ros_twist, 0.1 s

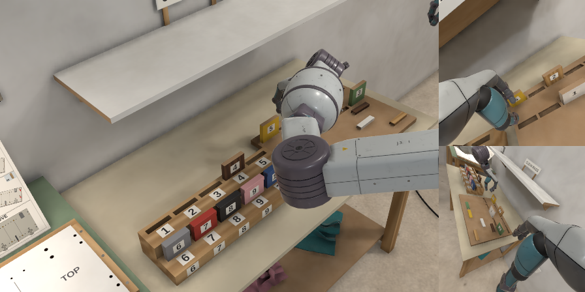R 508 -531 1081, 0 0 -100, 83 55 0, 119, tips 21 -14 152, 30 130 154, 6 130 155. L 768 32 921, 2 0 -100, -99 12 -2, 24, tips 21 -36 153, 30 -80 154, 5 -80 154. Base. Camera 98 1066 1824, 53 -55 -64, -75 -66 -7

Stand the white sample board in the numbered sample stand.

right_twist: {linear: {x: 0.000, y: 0.000, z: 0.000}, angular: {x: 0.00, y: 0.00, z: 0.00}}
right_gripper: {position: 0.119}
right_thumb: {thumb_x: 0.000, thumb_y: 0.000, thumb_z: 0.000}
right_index: {index_x: 0.000, index_y: 0.000, index_z: 0.000}
right_middle: {middle_x: 0.000, middle_y: 0.000, middle_z: 0.000}
left_twist: {linear: {x: -0.018, y: -0.225, z: -0.014}, angular: {x: 0.03, y: 0.05, z: -0.04}}
left_gripper: {position: 0.024}
left_thumb: {thumb_x: 0.000, thumb_y: 0.000, thumb_z: 0.000}
left_index: {index_x: 0.000, index_y: 0.000, index_z: 0.000}
left_middle: {middle_x: 0.000, middle_y: 0.000, middle_z: 0.000}
cmd_vel: {linear: {x: 0.000, y: 0.000}, angular: {z: 0.00}}
